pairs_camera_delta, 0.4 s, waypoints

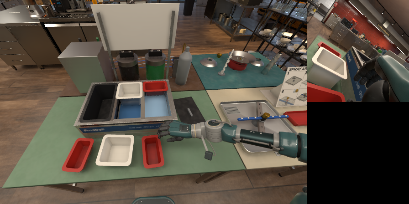R 54 174 579, -53 49 69, -83 -46 -31, 36, tips 15 21 124, 21 72 125, 4 73 125, -12 73 122, -27 75 109. Base. Head -2 49. Camera 742, 0 -66 -75

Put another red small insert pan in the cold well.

position x=+2 y=+75 z=+78 rotation rx=+0.6 ry=-13.1 rz=-11.4 grip=-1 thumb thumb_x=+0 thumb_y=+0 thumb_z=+0 middle middle_x=+0 middle_y=+0 middle_z=+0 ring ring_x=+0 ring_y=+0 ring_z=+0 little little_x=+0 little_y=+0 little_z=+0 | base forward=+0 left=+0 turn_left=+0.0
